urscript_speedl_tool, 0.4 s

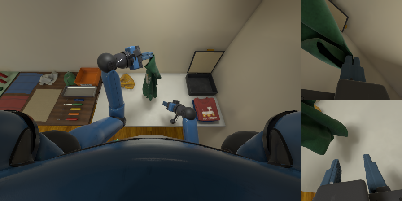R 122 673 318, -37 70 61, 91 40 8, 44. L -6 358 446, 74 31 60, -16 -78 61, 2. Base. Head 0 63. Camera 881, 0 89 46, 100 0 0

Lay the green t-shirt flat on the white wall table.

speedl(in_tool([0.058, -0.038, 0.022, 0.46, 0.18, 0.19]), a=5) # right
rq_move(136) # right
speedl(in_tool([0.000, 0.000, 0.000, 0.00, 0.00, 0.00]), a=5) # left
rq_move(255) # left
set_base([0.000, 0.000, 0.000])
set_head([0.00, 0.00])
